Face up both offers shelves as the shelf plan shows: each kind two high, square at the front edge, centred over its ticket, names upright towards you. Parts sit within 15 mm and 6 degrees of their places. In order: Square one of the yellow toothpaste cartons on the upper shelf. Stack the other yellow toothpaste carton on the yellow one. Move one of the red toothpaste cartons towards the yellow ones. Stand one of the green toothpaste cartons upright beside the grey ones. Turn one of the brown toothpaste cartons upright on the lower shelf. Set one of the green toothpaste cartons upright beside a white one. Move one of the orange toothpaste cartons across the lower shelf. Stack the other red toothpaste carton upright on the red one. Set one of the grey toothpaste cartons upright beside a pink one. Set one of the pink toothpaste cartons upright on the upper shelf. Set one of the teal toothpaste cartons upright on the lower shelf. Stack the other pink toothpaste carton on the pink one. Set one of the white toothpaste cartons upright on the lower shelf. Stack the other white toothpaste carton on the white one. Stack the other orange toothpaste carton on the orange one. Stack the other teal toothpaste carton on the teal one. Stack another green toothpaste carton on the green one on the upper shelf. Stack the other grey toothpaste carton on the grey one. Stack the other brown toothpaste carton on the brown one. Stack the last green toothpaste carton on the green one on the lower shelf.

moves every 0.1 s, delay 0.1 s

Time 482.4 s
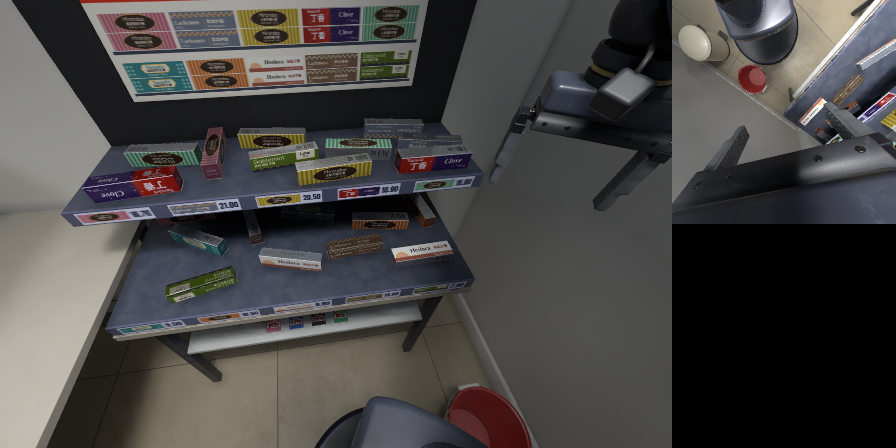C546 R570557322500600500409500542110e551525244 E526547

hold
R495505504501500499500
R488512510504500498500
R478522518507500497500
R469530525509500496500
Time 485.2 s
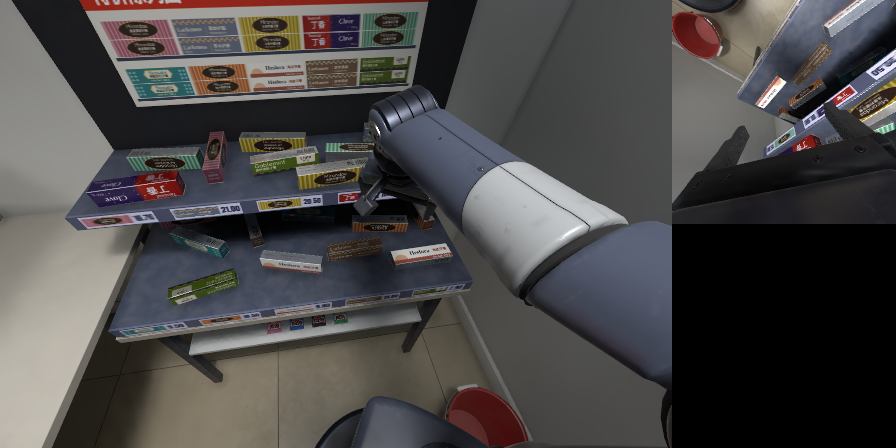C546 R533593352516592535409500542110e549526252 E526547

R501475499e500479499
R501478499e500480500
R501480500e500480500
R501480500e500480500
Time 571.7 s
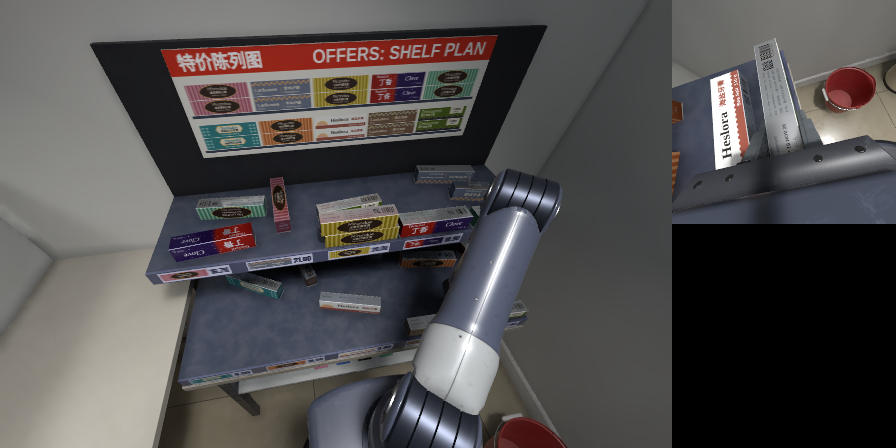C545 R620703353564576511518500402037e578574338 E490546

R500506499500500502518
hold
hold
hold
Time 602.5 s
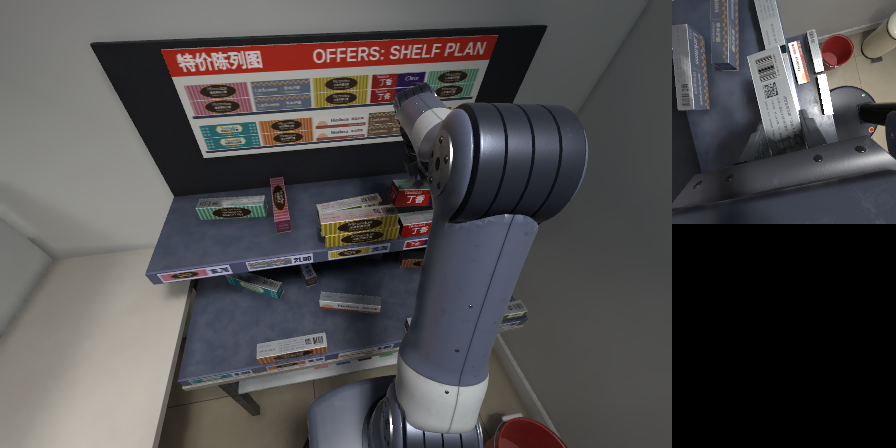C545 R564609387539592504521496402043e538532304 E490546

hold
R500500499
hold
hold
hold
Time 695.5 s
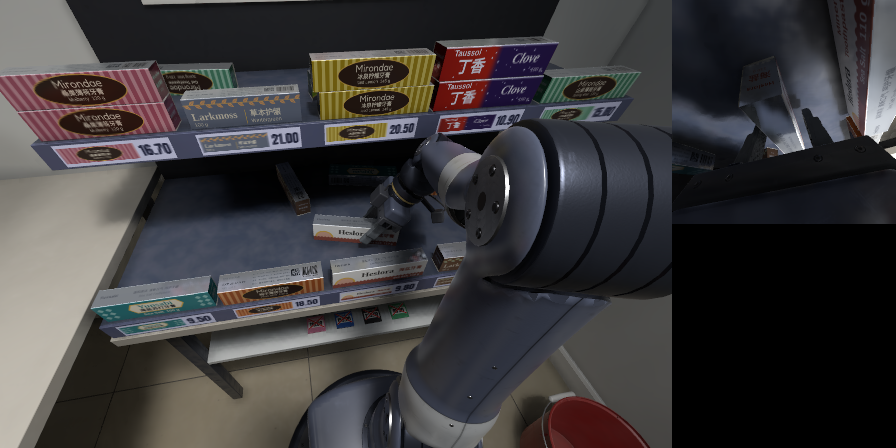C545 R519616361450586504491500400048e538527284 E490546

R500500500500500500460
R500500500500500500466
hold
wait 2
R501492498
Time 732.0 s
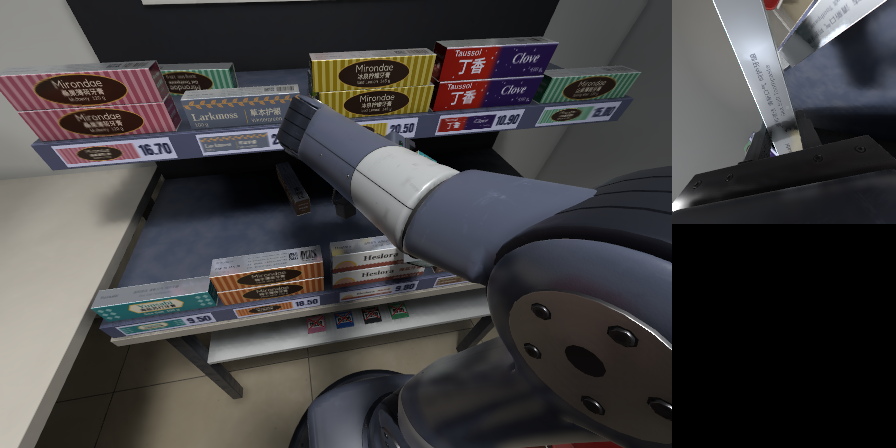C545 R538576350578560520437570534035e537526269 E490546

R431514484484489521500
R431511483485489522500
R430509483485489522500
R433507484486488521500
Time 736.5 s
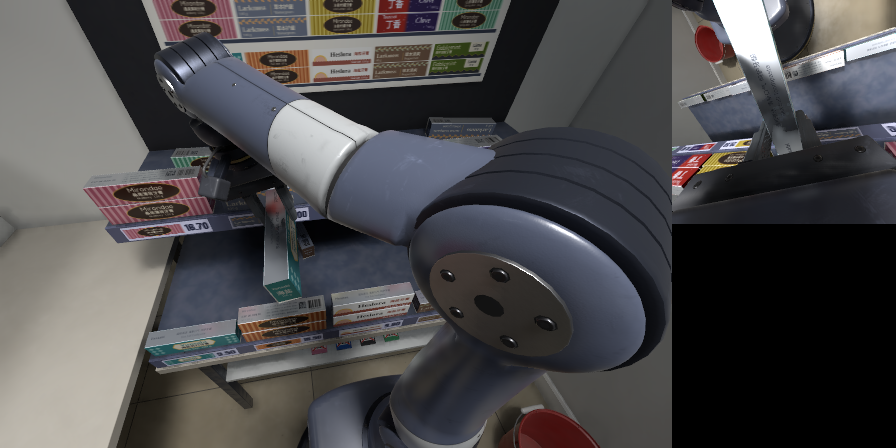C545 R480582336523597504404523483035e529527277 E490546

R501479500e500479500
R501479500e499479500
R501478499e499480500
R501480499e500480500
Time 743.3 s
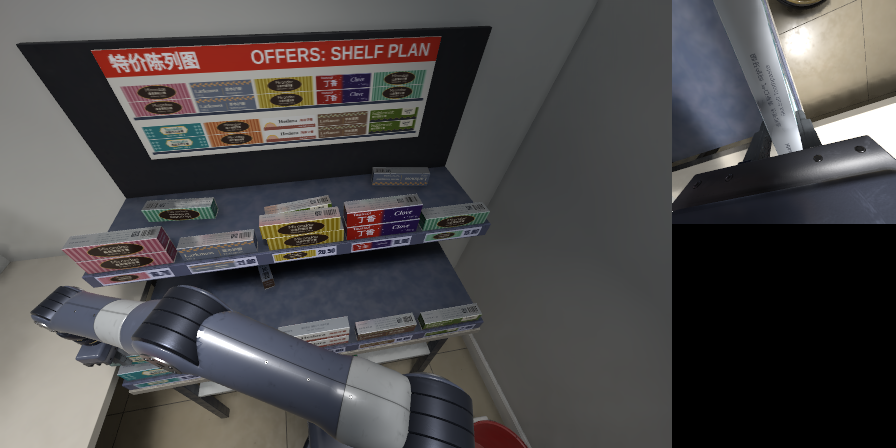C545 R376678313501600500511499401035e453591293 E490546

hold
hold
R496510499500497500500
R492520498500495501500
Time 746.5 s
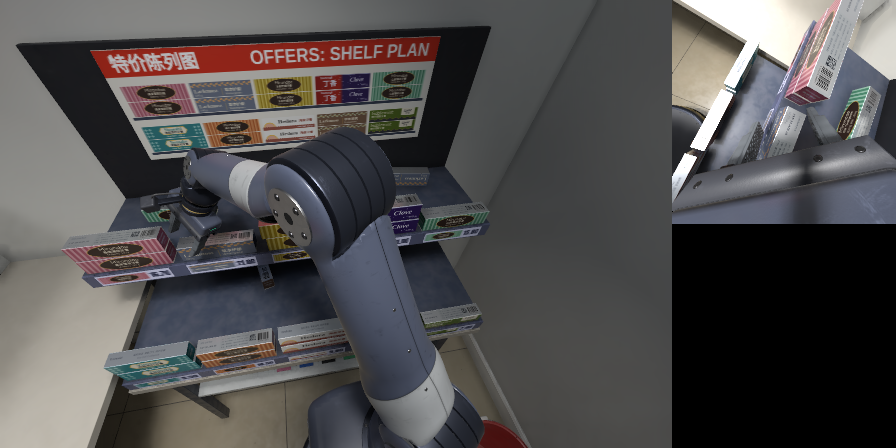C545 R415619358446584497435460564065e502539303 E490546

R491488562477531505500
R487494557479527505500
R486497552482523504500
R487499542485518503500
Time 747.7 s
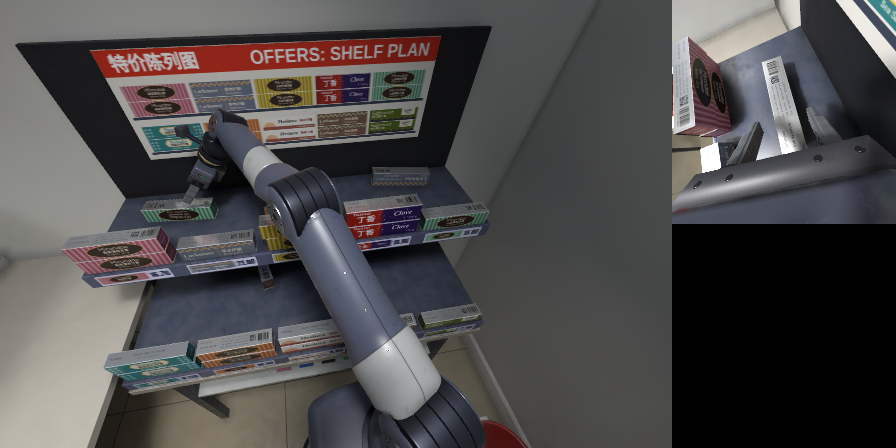C545 R403618398436576494492501600065e491570333 E490546

R496510499
R490522499500499500500
R487529499
R487527499
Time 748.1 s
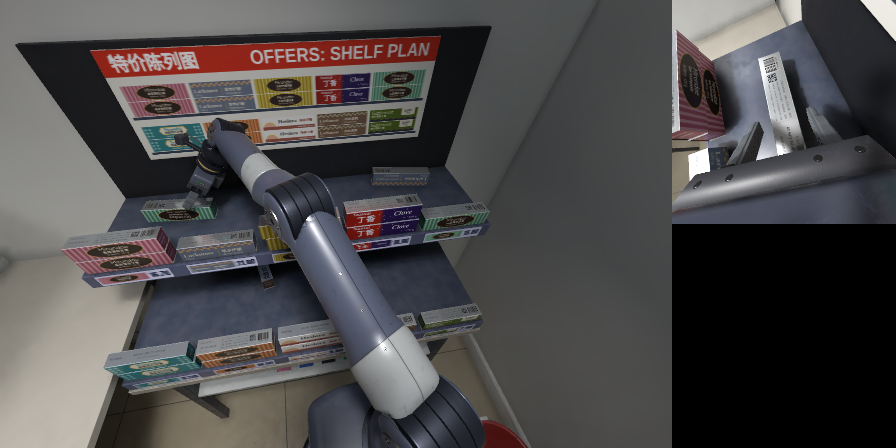C545 R400625398436577494491501600065e489573334 E490546

R490521498
R493514498
R497507498
hold
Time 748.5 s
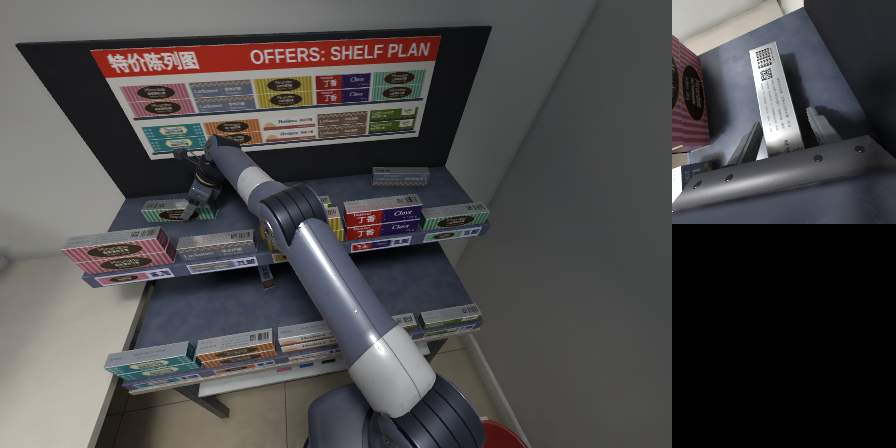C545 R396633397436577494491501600065e486580335 E490546

hold
R502499500500500500460
R501499500500500500460
R501499499500500501460
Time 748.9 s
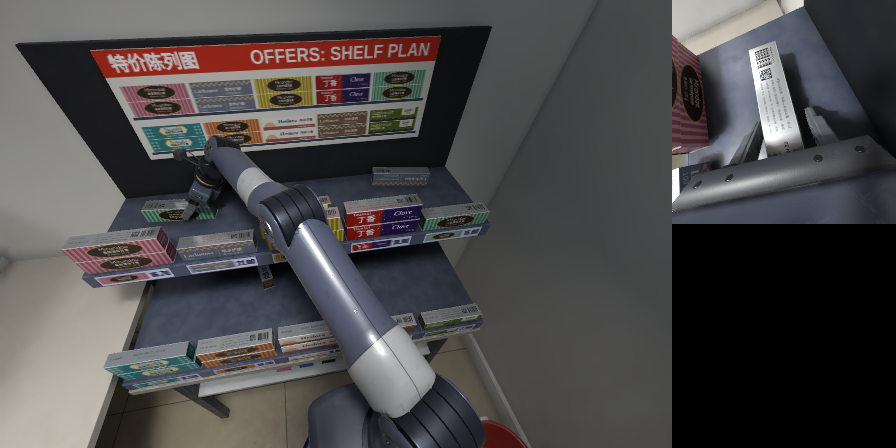C545 R395633397436577494491501600061e485580335 E490546

R501499499500500501460
R502499499501500500460
R502499499501500500490
R501499499500500500490
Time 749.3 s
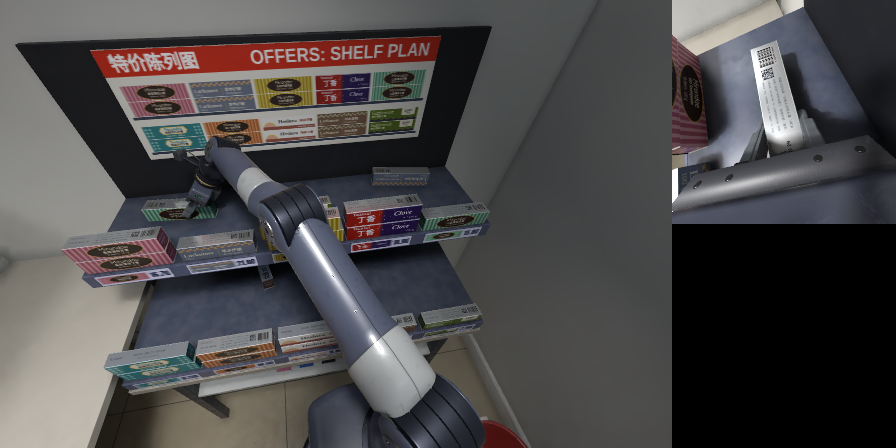C545 R395634398436576494491500600041e486580335 E490546

R501499499500500500490
R501499499500500500500
hold
hold
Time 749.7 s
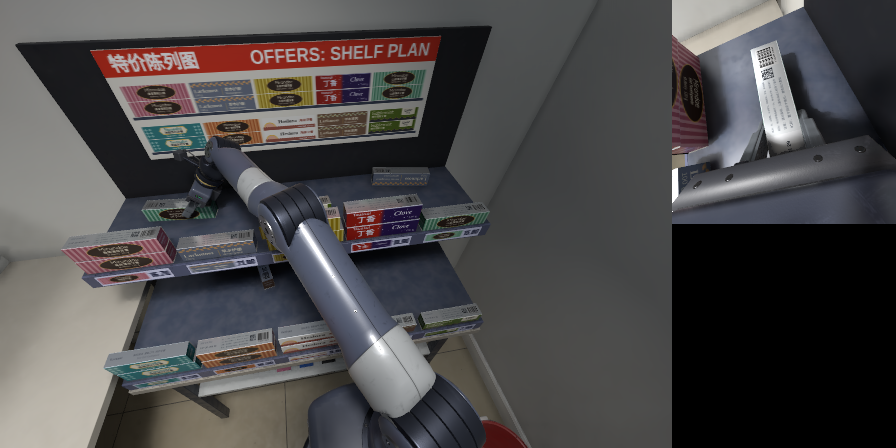C545 R395634397436576494491501600041e486580335 E490546

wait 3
R506489498501498500500
R513479497502496499500
R527471495503491498500
R542470492505485497500
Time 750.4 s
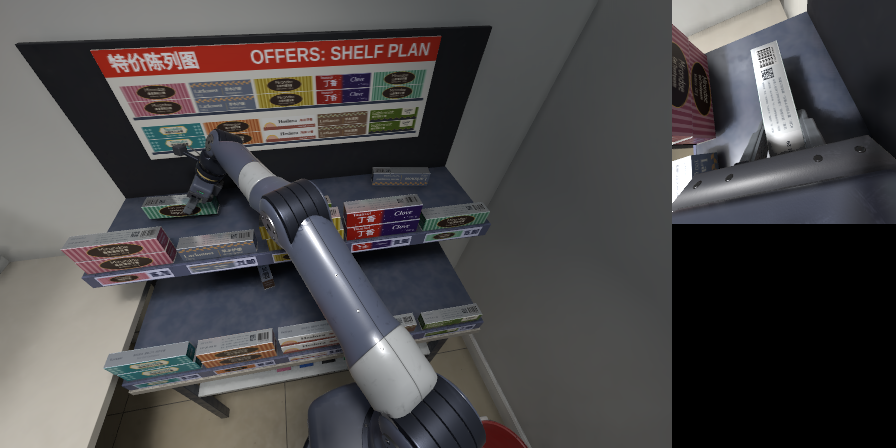C545 R399628397437577492486499599041e487577334 E490546

R554468490506480497500
R560467489507478496500
R562469488507477496500
R563470488507476497500
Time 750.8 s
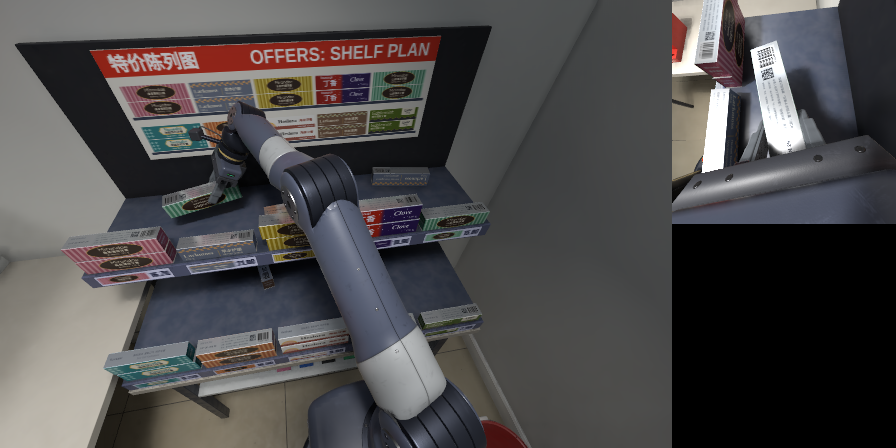C545 R422615393445581483458491590041e497564332 E490546

R564471489507475498500
R564473490507475497500
R566476491508474497500
R567479492509473497500
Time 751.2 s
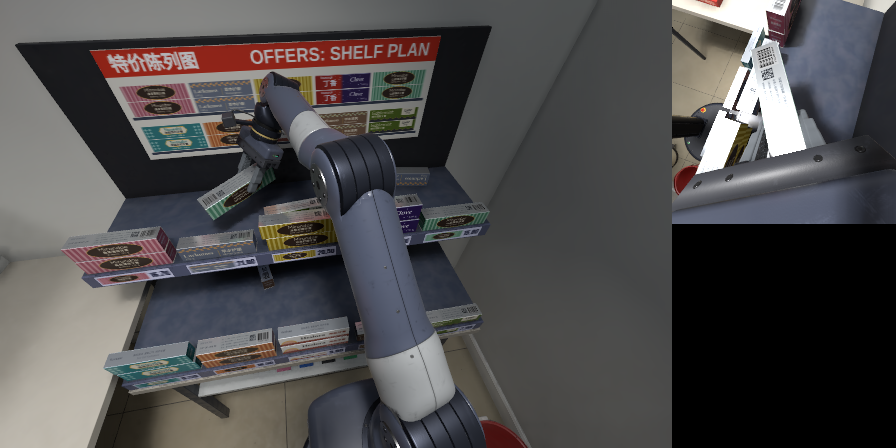C545 R449604389456586474428484567041e509553328 E490546

R569483493510471497500
R570486493510470496500
R570490494510469495500
R571493496511467494500
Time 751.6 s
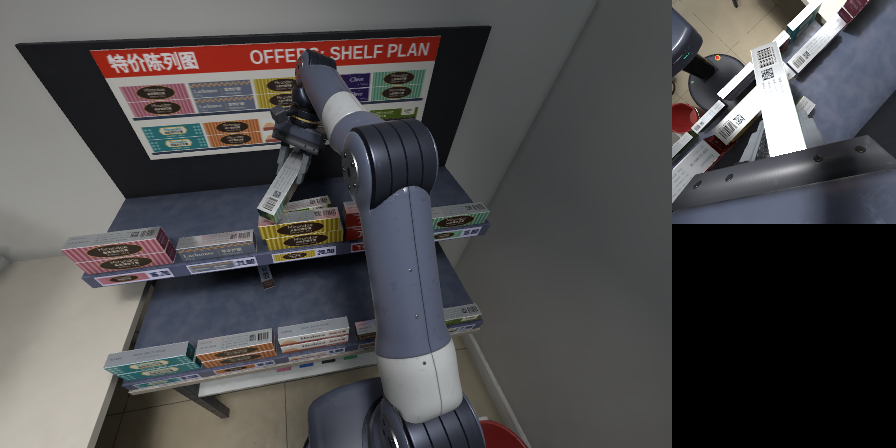C545 R478597387472592472406480528041e519546324 E490546

R572496497510466492500
R573497498509465491500
R572498499507465491500
R573499499505464490500
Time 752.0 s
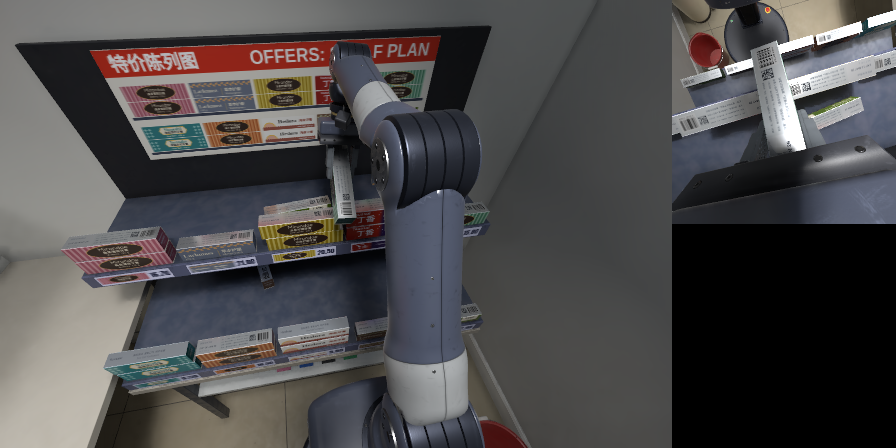C545 R509596387495597478404490476041e527540318 E490546

R572501500503464489500
R571503501502464488500
R573505502500462487500
R571508503498462486500
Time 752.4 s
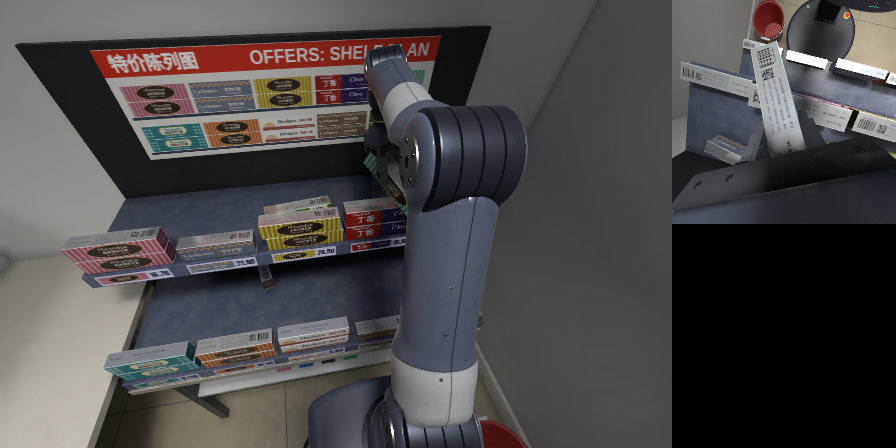C545 R540598387521597487430505429041e533536312 E490546

R570512505496461485500
R567517505494461483500
R557522505493465483500
R545526504493470483500
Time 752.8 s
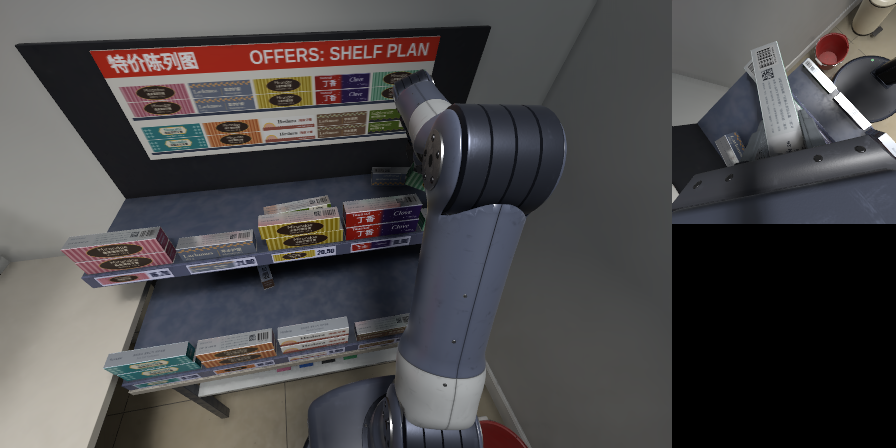C545 R569604390546589499481509402041e538534308 E490546

R530526503494477486500
R518524502496484489500
R508515501498491494500
hold
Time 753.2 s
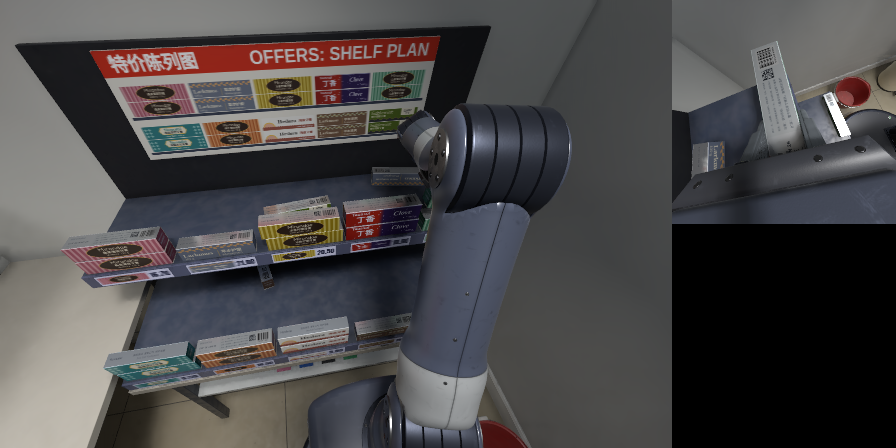C545 R580615391560579509512502401041e539535309 E490546

hold
hold
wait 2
R500499499500500499500
hold
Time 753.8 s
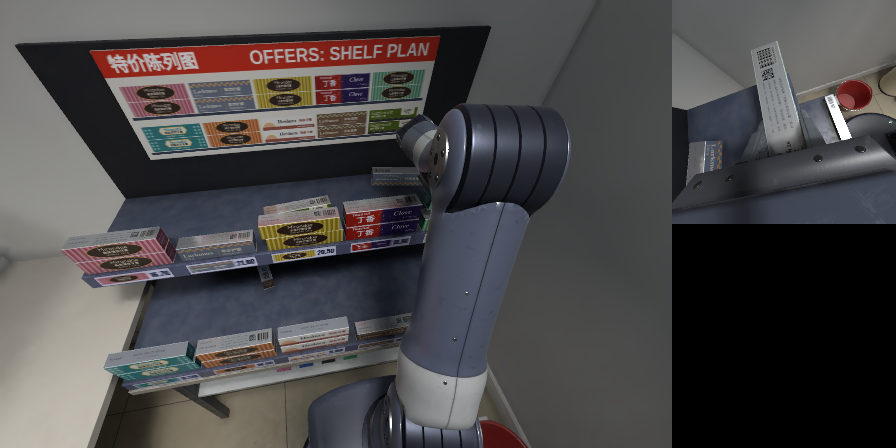C545 R580616391560579510514502401041e539535309 E490546

R499500499
hold
R500499499
hold
R501503499500499499500
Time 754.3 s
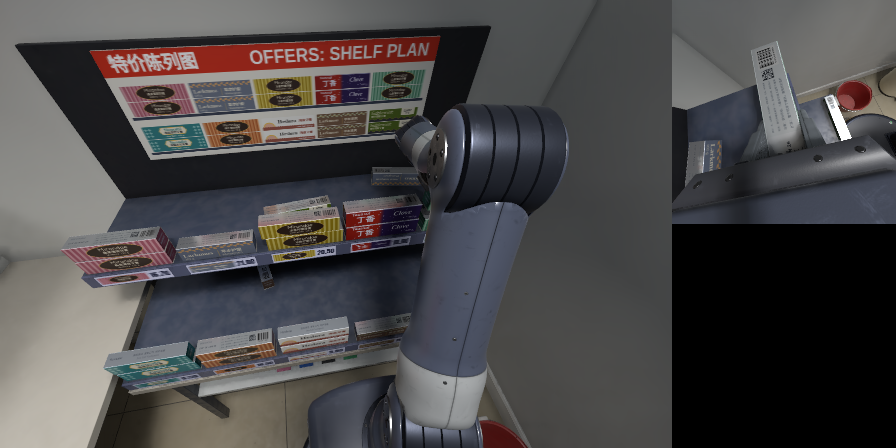C545 R580616391561579510514501401041e539535309 E490546

R502511499500498498500
R503515499499497497500
R502513499
R500510499
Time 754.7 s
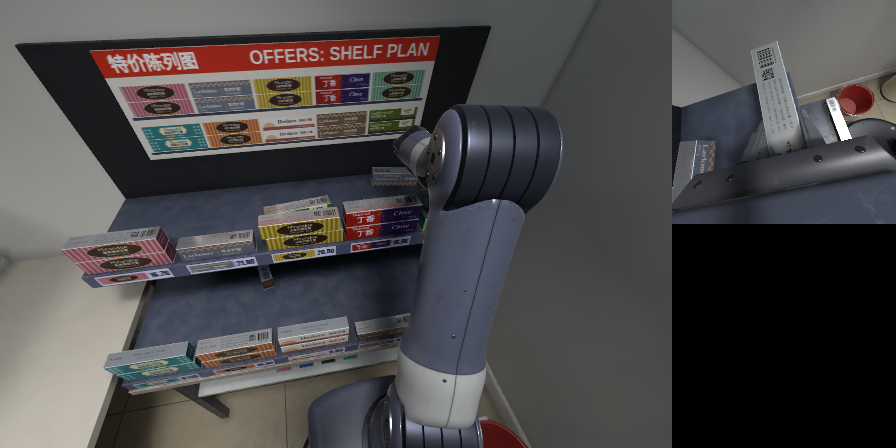C545 R581621391563577511517500401041e539536311 E490546

R500505499
R500503499500500500518
R501502499500500501500
hold
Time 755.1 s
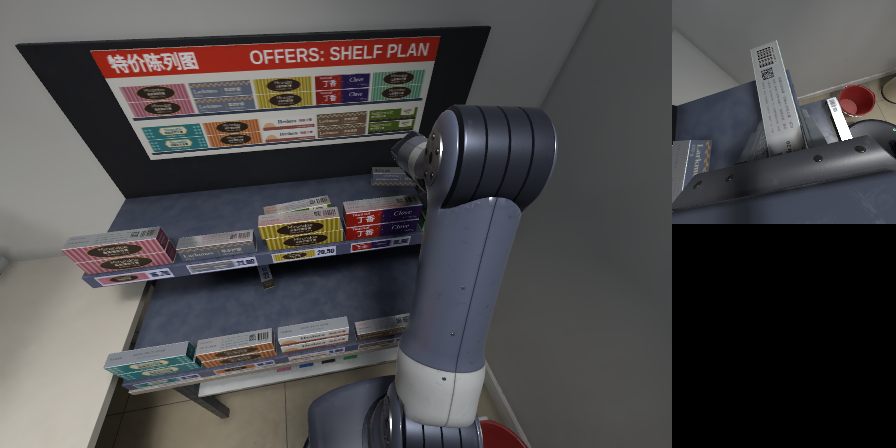C545 R581623391563577511517500401048e539536312 E490546

hold
hold
hold
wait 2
R495489499499500500500
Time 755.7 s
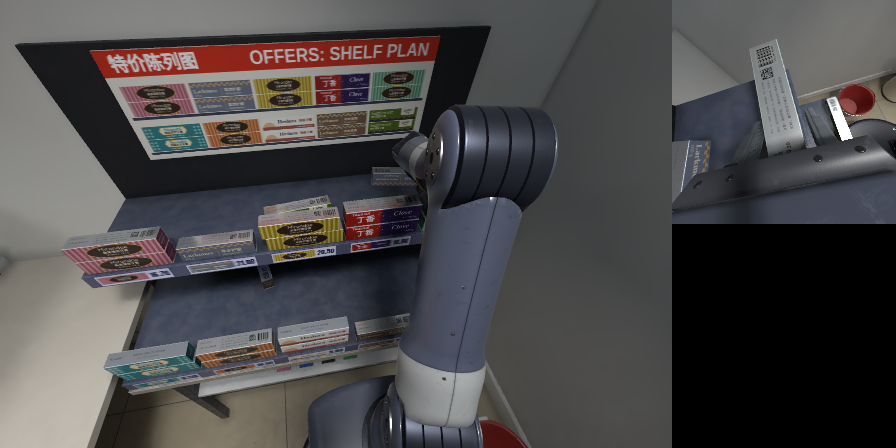C545 R581623391563577511517500401059e539536312 E490546

R490478499498500501500
R489474501496501503500
R491478507493502505535
R490485520493503507500
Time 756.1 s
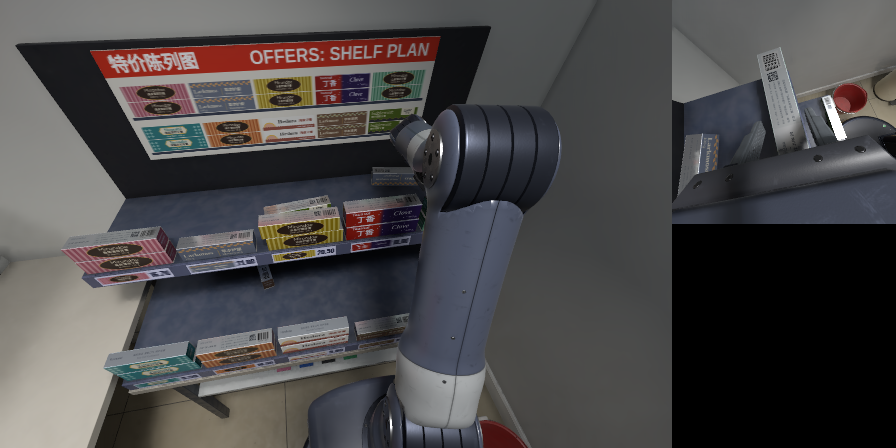C545 R578616392561578508516497401059e538535310 E490546

R489491532495504508500
R488499542498505509500
R487506548501506509500
R487513549503506510500
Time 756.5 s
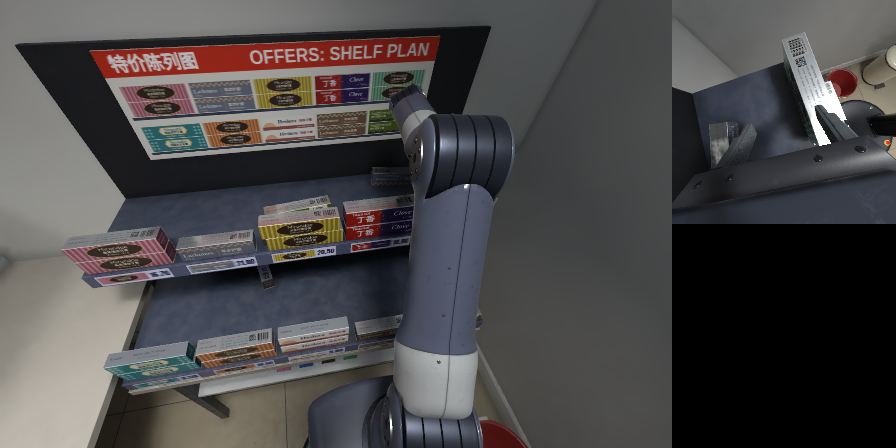C545 R572612407550586498510492401091e539543323 E490546

R487517547504506510500
R490517540505506508500
R492516533504505507500
R494512523503504505500
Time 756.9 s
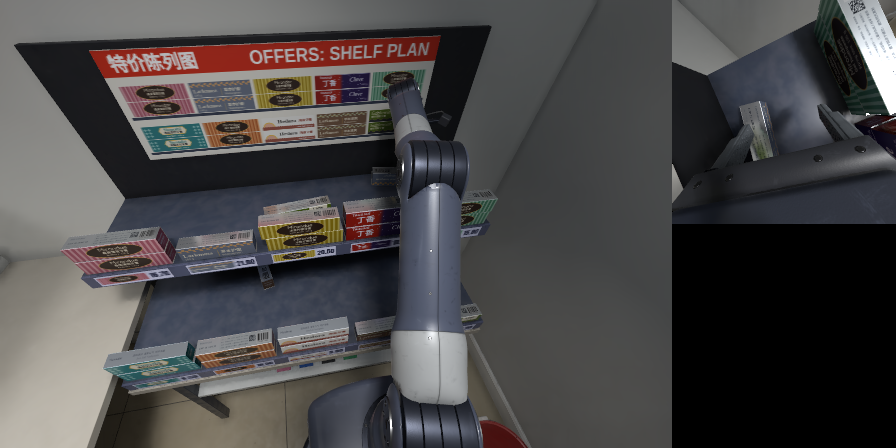C545 R566619426538592498502497400094e540561342 E490546

R496508515503503503500
R498503507502501502500
hold
hold
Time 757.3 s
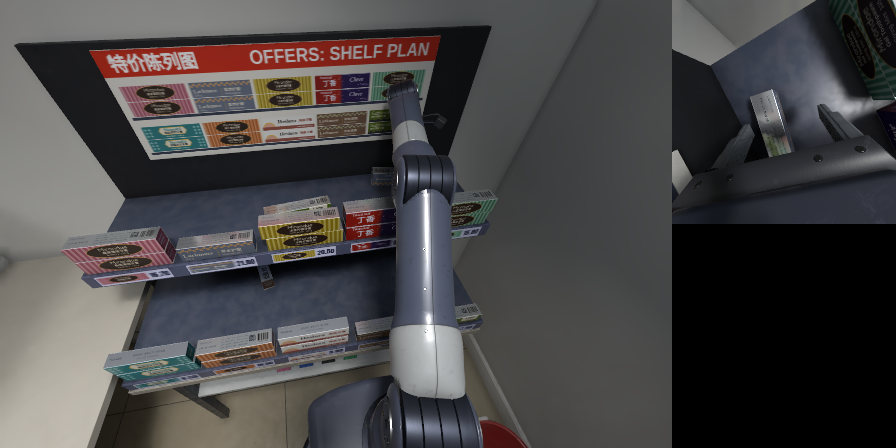C545 R564622432534594499499500400094e541572348 E490546

hold
R502507499
R504515499500499500500
R506519500
R505518499
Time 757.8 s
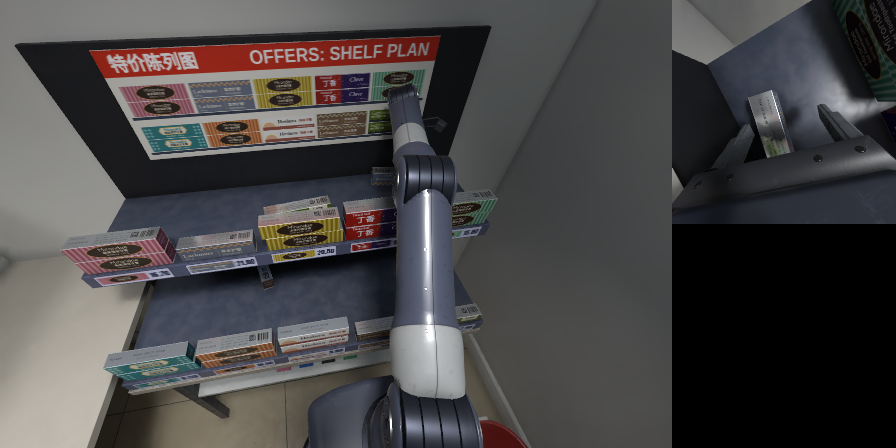C545 R565626433534594499499500400094e541572348 E490546

R504517499
R503513499
R502508499
hold
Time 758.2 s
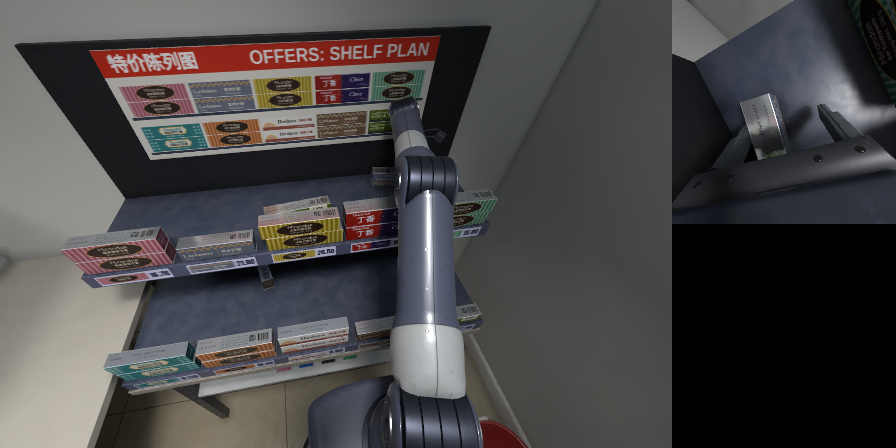C545 R567633433534594499500500400094e542573349 E490546

hold
R500499498500500500460
R500499498500500500460
R500499499500500500460
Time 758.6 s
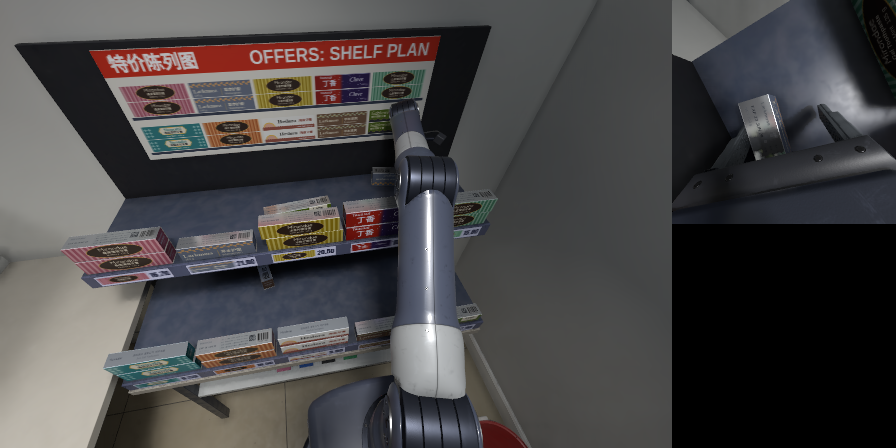C545 R567634433534594500500500400092e542572349 E490546

R500499499500500500460
R500500499500500500460
R500499499500500500460
R500499499500500500460
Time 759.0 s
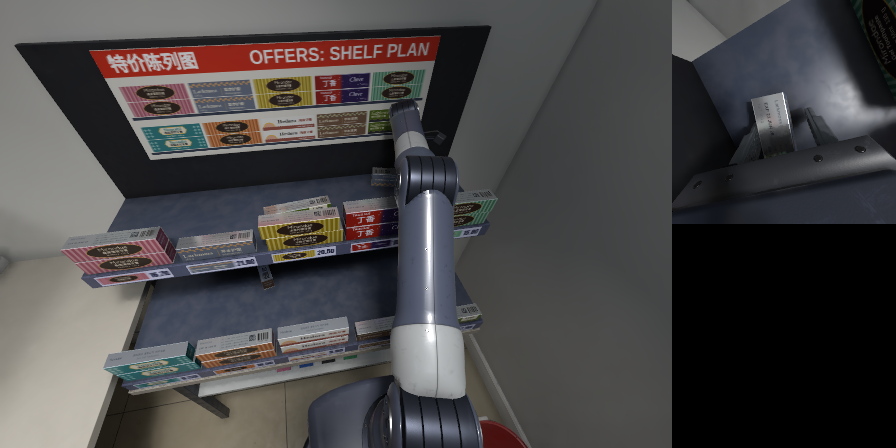C545 R567634433534594499500500400056e542573349 E490546

R500499499501500500460
R500500499501499500490
R501499499500499500490
R501499499500500500490
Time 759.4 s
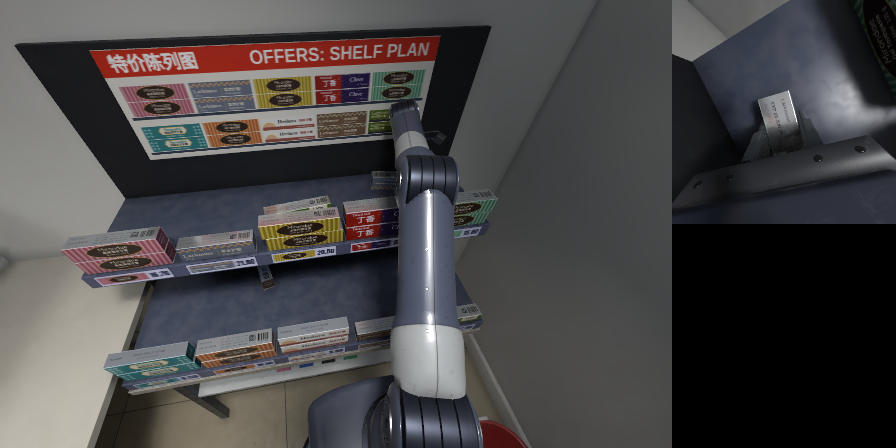C545 R567634433534594500500500400037e542572349 E490546

R500499499500500500490
hold
hold
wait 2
R497491497501502500500
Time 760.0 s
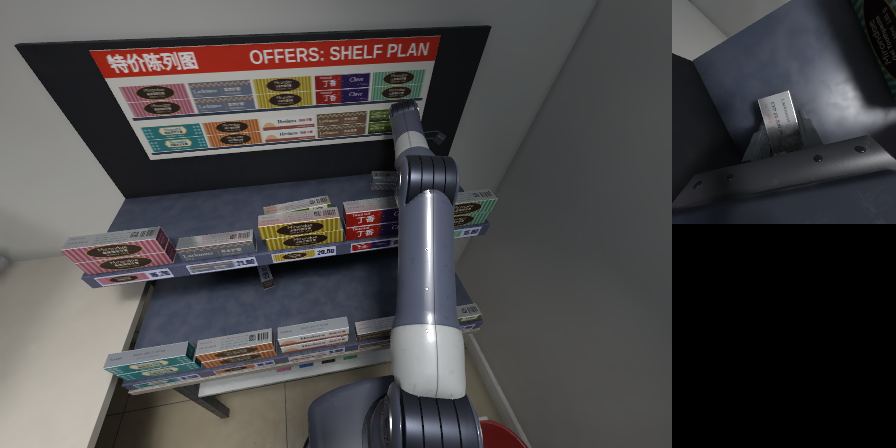C545 R567634433534594500500500400037e542572349 E490546

R491484494502505501500
R476481487505512503500
R462485480507519504500
R450485474508524505500
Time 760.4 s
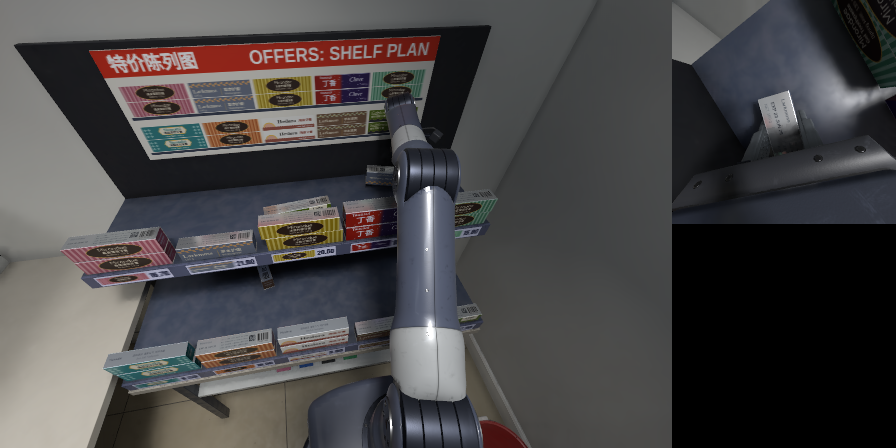C545 R560628429531595501487505401037e540567345 E490546

R443487471509527507500
R441487469509529507500
R440488469508529507500
R439488471508530508500
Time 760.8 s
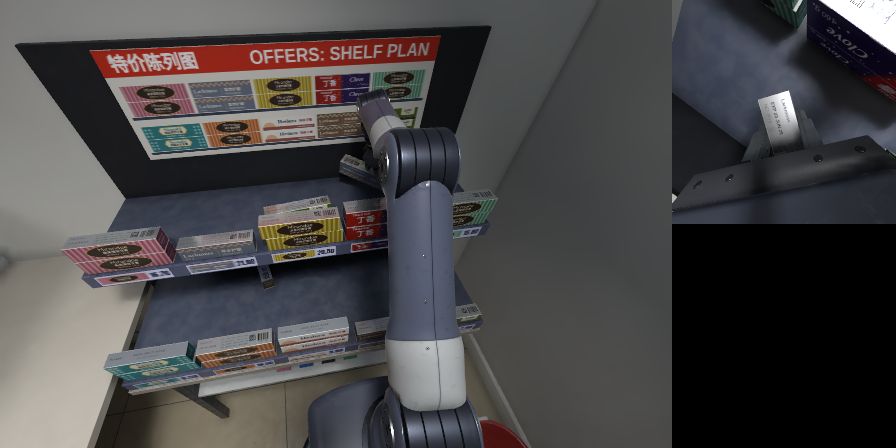C545 R536623416524597502448515416037e531553334 E490546

R440488473507530508500
R439488474506531508500
R438488476506532508500
R438487479505533508500
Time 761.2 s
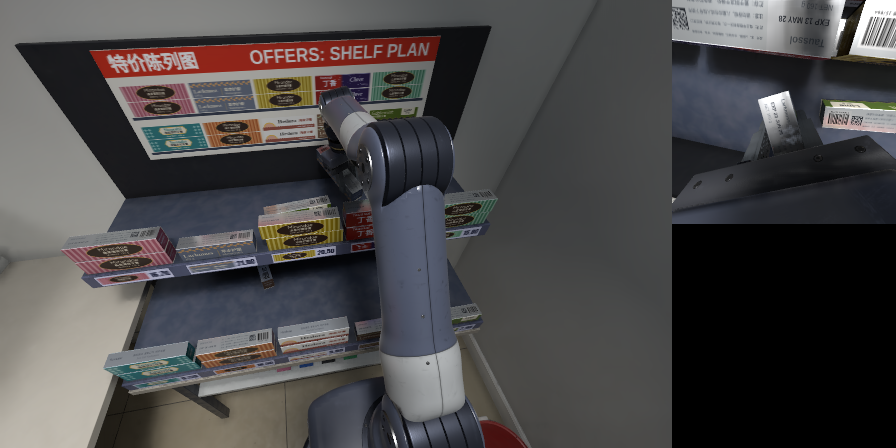C545 R509618405514599504415514450037e523545324 E490546

R437487480504535509500
R437487480503536509500
R437488480503536508500
R437488480502536508500
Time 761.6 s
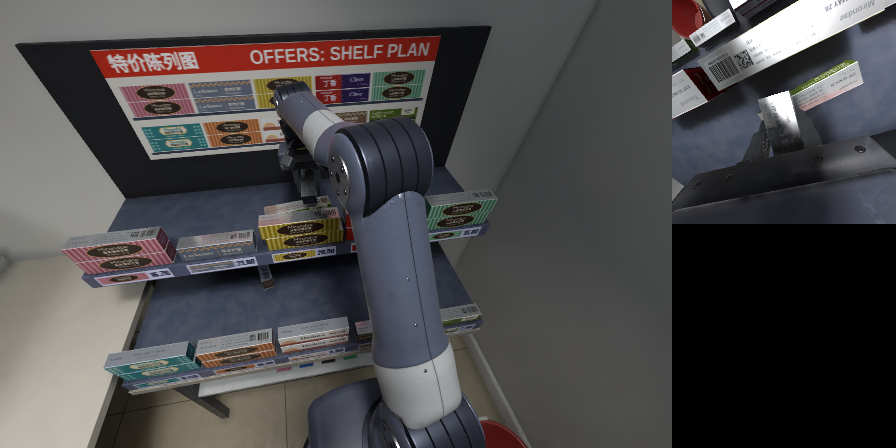C545 R481613396505600504400505501037e515543318 E490546

R437489479500536509500
R439490476498537509500
R439492473497537509500
R441495469496536509500
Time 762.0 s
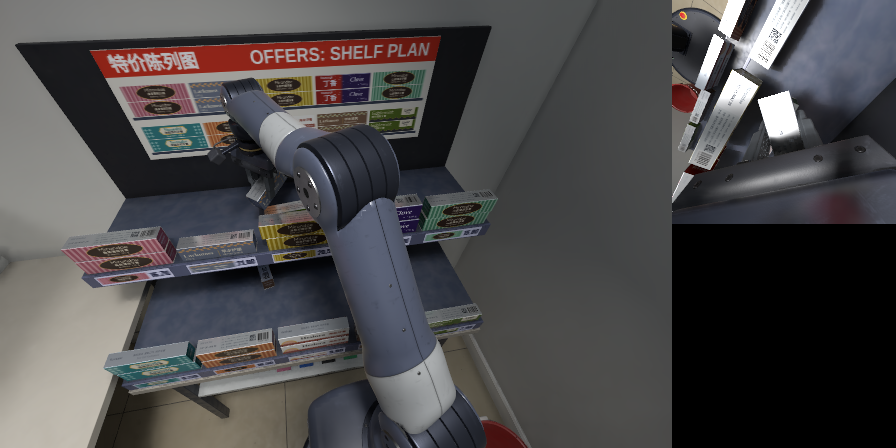C545 R454609386495600503416494554037e506544315 E490546

R442498466494535509500
R448501467492532509500
R455505469492529510500
R465508475493523510500
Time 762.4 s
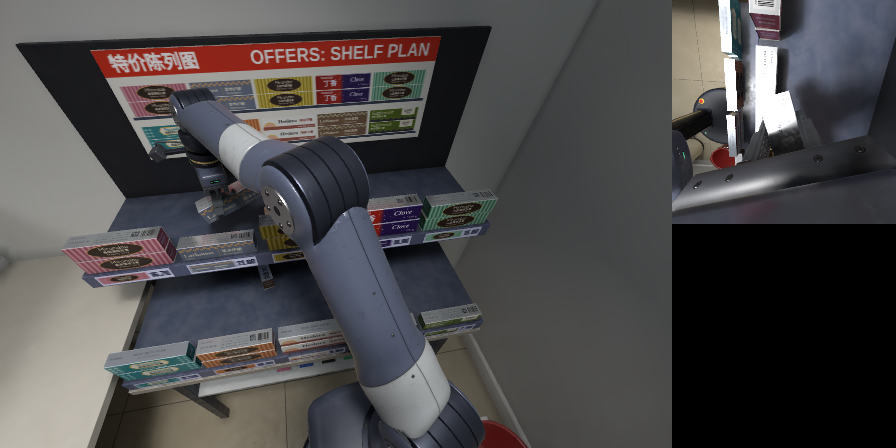C545 R429609372483599499453493588037e498546312 E490546

R475508481494517508500
R488505490496509505500
hold
hold
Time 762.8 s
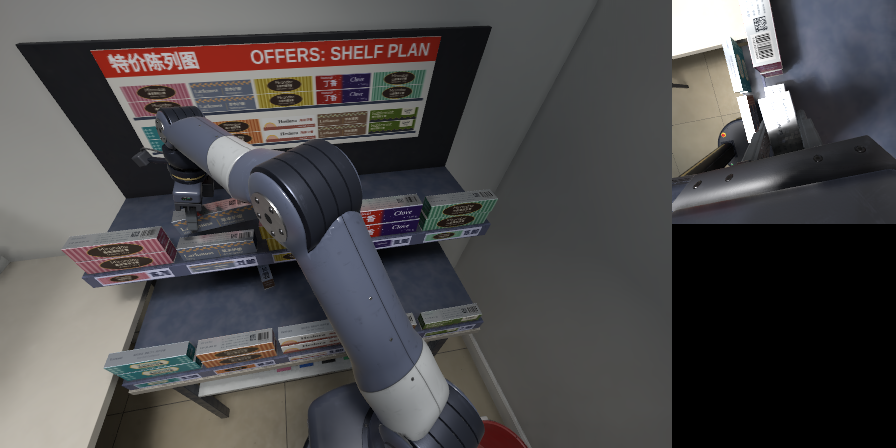C545 R420613365474596496473497596037e496546309 E490546

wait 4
R502499499
hold
R502498499
hold
hold
R494507494498505503500
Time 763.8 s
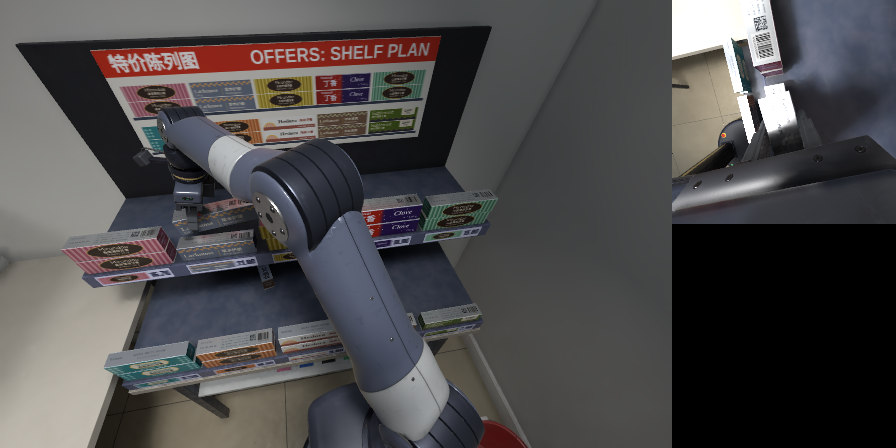C545 R420612365473596495473497596037e496545309 E490546

R487515489496509506500
R490518490497506505500
R496516495498503503500
R500510498
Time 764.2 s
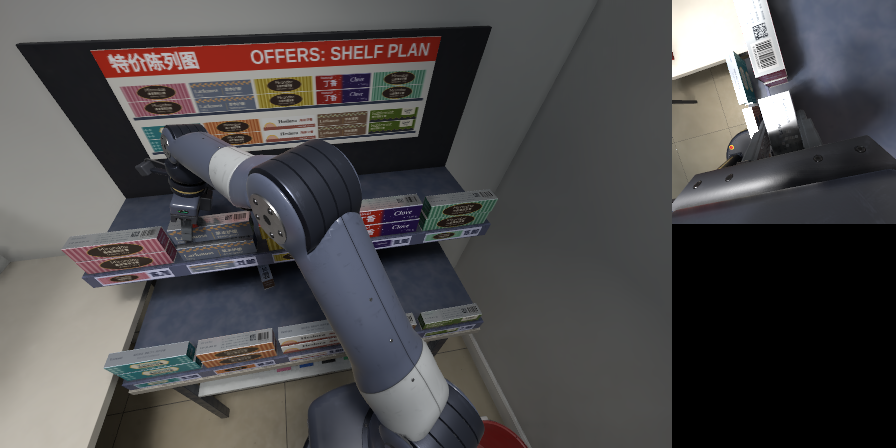C545 R416619362467594494482500598037e496545309 E490546

R501504499500500500518
R501500499
hold
hold
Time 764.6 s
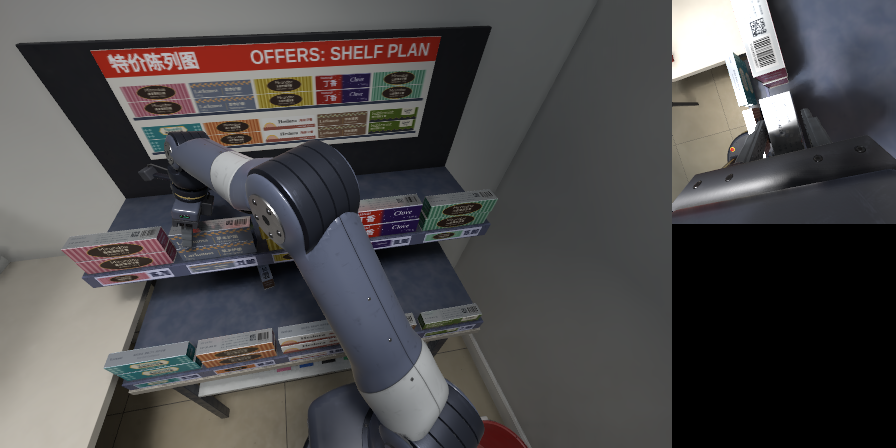C545 R416621361466594494482500598055e495546309 E490546

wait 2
R505488500502499501500
R507476500504497501500
R510473497510491501500
R510479492516485501500
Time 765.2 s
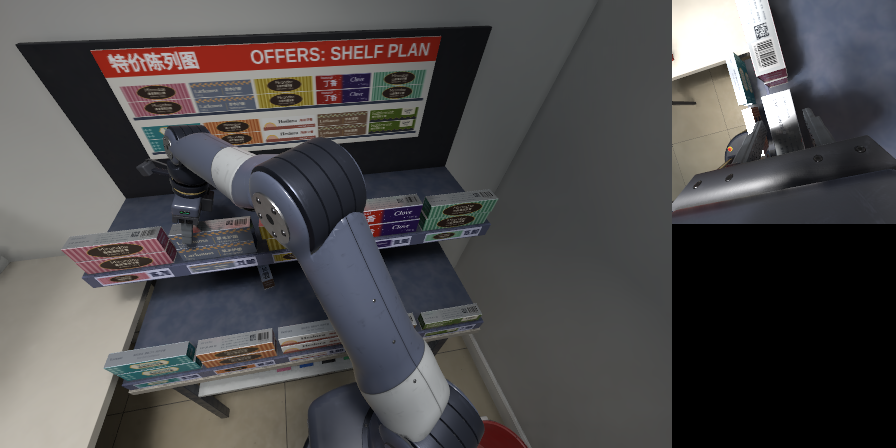C545 R417616362465594496480497598055e497544307 E490546

R513488481521481500500
R517497471524477499500
R521512462524474497500
R522526458523474494500
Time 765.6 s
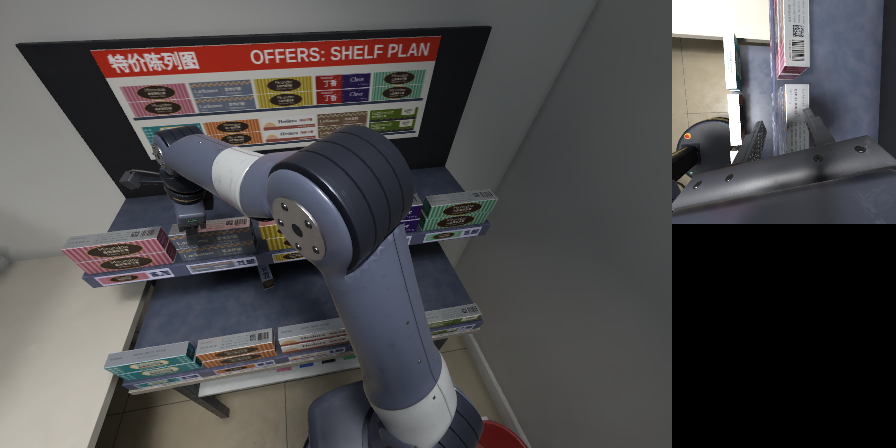C545 R422611354464592513455470584055e506535295 E490546

R521537461521477493500
R519540468518480493500
R516536476514485493500
R511528484510490494500
